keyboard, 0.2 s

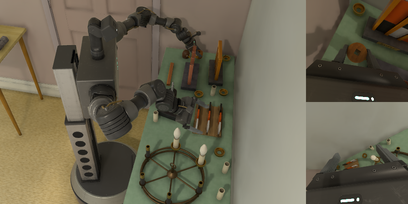R 228 1045 870, 82 58 1, -27 40 -87, 110. L 350 1397 1779, 64 77 0, 0 0 -100, 54. Base. Camera 1467, 1 73 68, 100 -1 0

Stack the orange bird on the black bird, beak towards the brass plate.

L> a1 r47 s3 x13
